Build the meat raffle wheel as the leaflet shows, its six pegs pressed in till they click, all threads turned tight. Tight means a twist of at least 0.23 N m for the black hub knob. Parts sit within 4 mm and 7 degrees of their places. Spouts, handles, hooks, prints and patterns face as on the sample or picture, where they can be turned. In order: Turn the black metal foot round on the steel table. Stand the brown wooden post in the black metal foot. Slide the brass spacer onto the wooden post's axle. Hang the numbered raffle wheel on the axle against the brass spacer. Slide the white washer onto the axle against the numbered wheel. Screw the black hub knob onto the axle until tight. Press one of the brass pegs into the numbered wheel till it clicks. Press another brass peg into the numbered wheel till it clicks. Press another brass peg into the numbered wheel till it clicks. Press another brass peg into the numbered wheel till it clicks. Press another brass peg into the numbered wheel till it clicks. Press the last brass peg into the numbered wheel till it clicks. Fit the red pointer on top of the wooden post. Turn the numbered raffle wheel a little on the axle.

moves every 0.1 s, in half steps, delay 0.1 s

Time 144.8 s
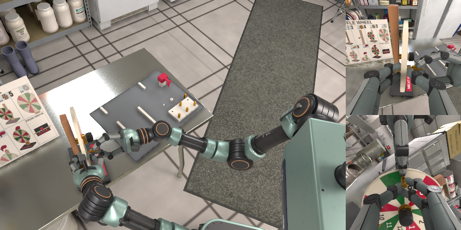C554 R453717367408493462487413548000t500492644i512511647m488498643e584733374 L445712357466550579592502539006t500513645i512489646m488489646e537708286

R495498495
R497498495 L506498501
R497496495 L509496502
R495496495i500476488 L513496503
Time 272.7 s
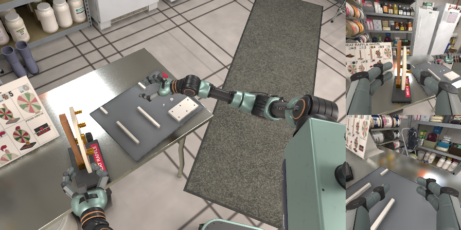C554 R490747464417547529527490596055t500463645i512536647m488536647e615722424 L451693336465525590593500536045t500532645i512469646m488470646e539717268

R557516560485534487500
R557516558485534487500
R556516557484534485500
R554518553485534487500
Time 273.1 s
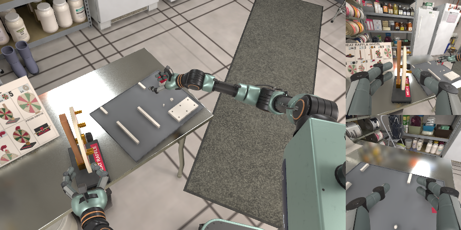C554 R502751477430558541548497588055t500463645i512536647m488536647e619717429 L451693336465525590593500536045t500532645i512469646m488470646e539717268

R552518554487534487500
R540522548489530488500
R525524544492522492500
R506528535495514495500
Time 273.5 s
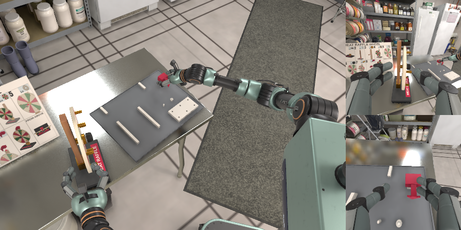C554 R513756488446569549566500575055t500463645i512536647m488536647e619714432 L451693337465525590593500536045t500532645i512469646m488470646e539717268

R495530530497508497500
R489526521
R487518513
R491510506
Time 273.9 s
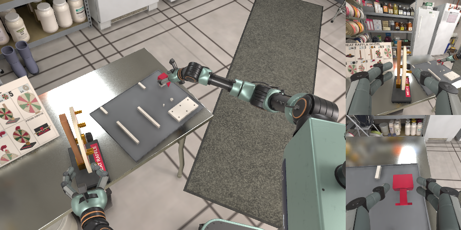C554 R512763495451572550572500570055t500463645i512536647m488536647e612716430 L451693337465525590593500536045t500532645i512469646m488470646e539717268

R496504501
R500500500
hold
hold
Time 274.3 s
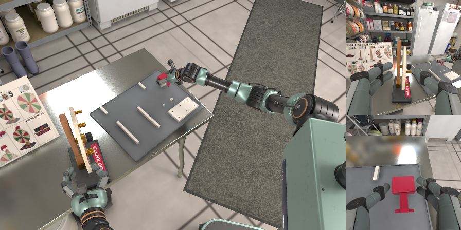C554 R511764496451571550572500570055t500463645i512536647m488536647e609716429 L451693336465525590593500536045t500532645i512469646m488470646e539717268

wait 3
L501498496
R501496498
hold
hold
R501496498
hold
hold
Rt500505500i500495500m500495500
R504496499
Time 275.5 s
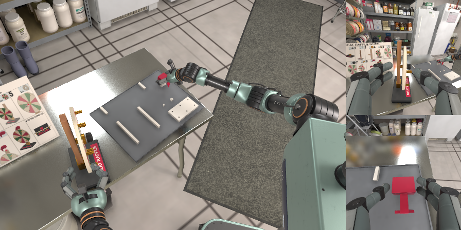C554 R511764497451571550572500570055t500463645i512536647m488536647e609716429 L451693336465525590593500536045t500532645i512469646m488470646e539717268

R504496499502500501500i500495500m500495500
Rt500505500i500495500m500495500
Rt500505500i500495500m500495500
Ri500495500m500495500
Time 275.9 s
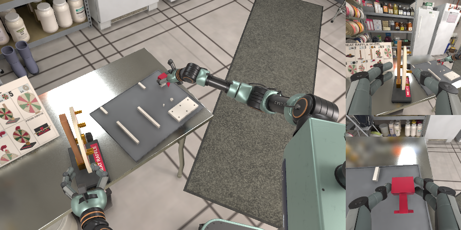C554 R511764497451571551572500570043t500469645i512530647m488530647e610716429 L451693336465525590593500536045t500532645i512469646m488470646e539717268

Rt500499500i500495500m500495500
R501496498t500506499i500495499m500496499
R501494498t500519494i500487496m500487496
R501490498t500531488i500479493m500479493
R501484498t500532486i500477492m500477492
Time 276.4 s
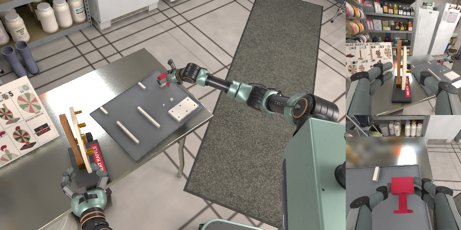C554 R511764497451571551572500570038t500471645i512526647m488526646e610716429 L451693336465525590593500536045t500532645i512469646m488470646e539717268

R501476498t500532486i500476491m500476491
R503468497i500475491
R503462495t500531487
R497454488500498500500
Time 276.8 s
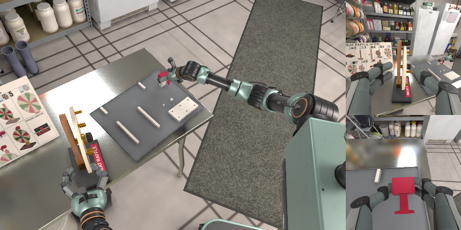C554 R511760497451571551572500570036t500472644i512526646m488526646e611715430 L451693336465525590593500536045t500532645i512469646m488470646e539717268

R492446481500496500500
R481442463500490500500
R471438445500484500500
R460438427500478500500
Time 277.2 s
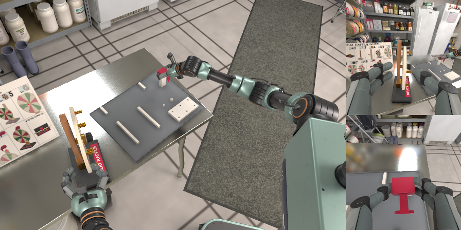C554 R509751493449571549569500572036t500472645i512526646m488526646e612713432 L451693336465525590593500536045t500532645i512469646m488470646e539717268

R454440418500476500500
R450440411500474500500
R450440411500474500500
R450440411498472500500
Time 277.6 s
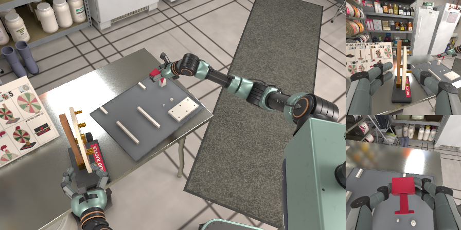C554 R499739477442571540557499582036t500472645i512526646m488526646e608714431 L451693336465525590593500536045t500532645i512469646m488470646e539717268

R451442413498474500500
R451442413500474502500
R451440413500474502500
R451442413500474500500
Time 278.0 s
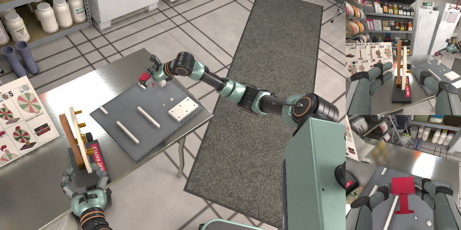C554 R488727460435571529540500591036t500472645i512526646m488526646e598716425 L451693336465525590593500536045t500532645i512469646m488470646e539717268

R451440413500474500500
R450442411498474500500
R450440411498472500500
R451442413500472500500
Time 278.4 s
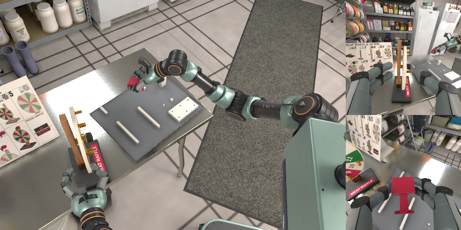C554 R477716442431571516523500597036t500472645i512526646m488526646e584716417 L451693336465525590593500536045t500532645i512469646m488470646e539717268

R451442415500474502500
R449442413500474502500
R448440411500474500500
R451442415500474500500
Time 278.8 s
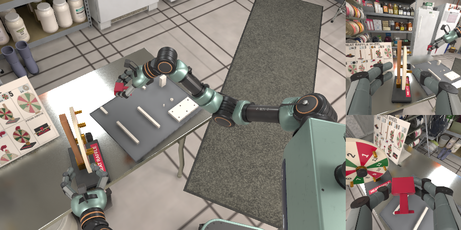C554 R466704424429570502504500600036t500472645i512526646m488526646e569712407 L451693336465525590593500536045t500532645i512469646m488470646e539717268

R451440413500474500500
R451440413500474500500
R450440411498474500500
R451442415499474502500
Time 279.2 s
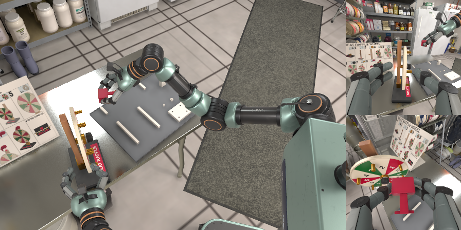C554 R455693406430571489485500599036t500472645i512526646m488526646e556702397 L451693336465525590593500536045t500532645i512469646m488470646e539717268

R452444419500476502500
R458452428500478500500
R463464441500482500500
R474482459500488502500
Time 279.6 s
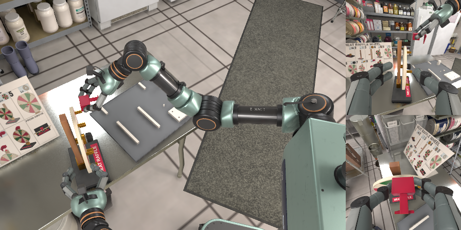C554 R444682390433571477468500595036t500472645i512526646m488526646e547688389 L451693336465525590593500536045t500532645i512469646m488470646e540717268

R482494475500494502500
R489504488
R495504497
R498504499
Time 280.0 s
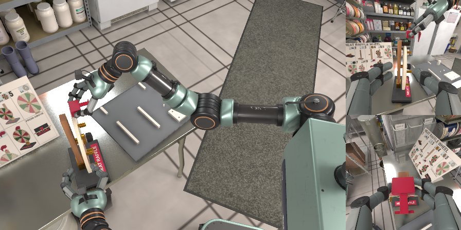C554 R439680383434570474463500593036t500472645i512526646m488526646e544682386 L451693336465525590593500536045t500532645i512469646m488470646e540717268

R500502498
hold
R501500498
hold
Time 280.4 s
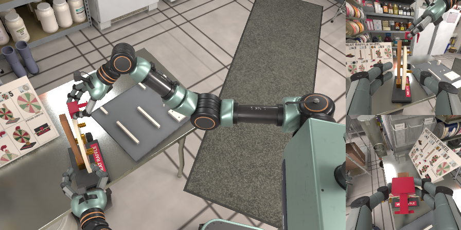C554 R439681383434570474463500593036t500472645i512526646m488526646e544682386 L451693336465525590593500536045t500532645i512469646m488470646e540717268

hold
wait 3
R506498501
hold
hold
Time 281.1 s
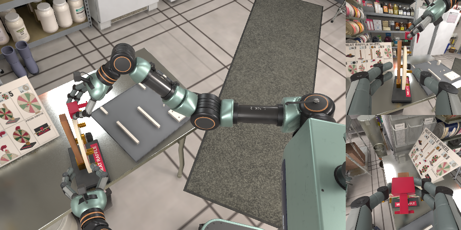C554 R439682383434570474463500593036t500472645i512526646m488526646e544682385 L451693336465525590593500536045t500532645i512469646m488470646e540717268

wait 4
R500498500
R495498497
R488500493
R481500490
